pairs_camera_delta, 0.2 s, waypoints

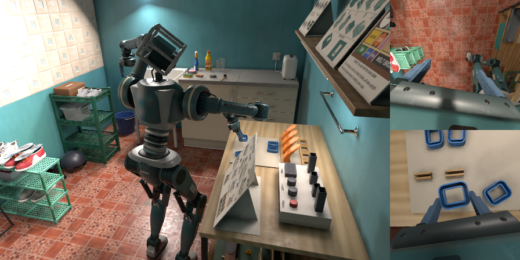R 296 44 1739, 45 82 35, -10 43 -90, 66. L -455 -371 1883, 2 90 43, 87 19 -46, 110. Base. Camera 870, -3 -90 -43

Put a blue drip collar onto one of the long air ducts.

R: position x=+1 y=-47 z=-25 rotation rx=-0.5 ry=+0.0 rz=+0.0 grip=-10 | L: position x=+0 y=+0 z=+0 | base forward=+0 left=+0 turn_left=+0.0
